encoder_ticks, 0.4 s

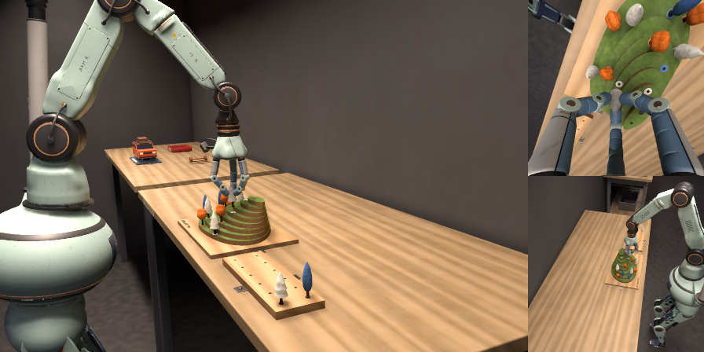R joints 14 17 119 2 38 -17, 399 -103 123, 0 -1 -100, 100 2 0, 14, tips 0 -16 145, 12 7 145, -13 7 145. Torso joints 305. Base. Camera 0 -1280 397, 38 91 -19, 92 -39 -4
2209,2246,3398,2067,2484,1858,14,0,-16,145,12,7,145,-13,7,145,305,0,0,2048

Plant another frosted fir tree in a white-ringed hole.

2199,2247,3397,2073,2486,1863,0,0,-8,142,3,2,140,-4,2,140,305,0,0,2048
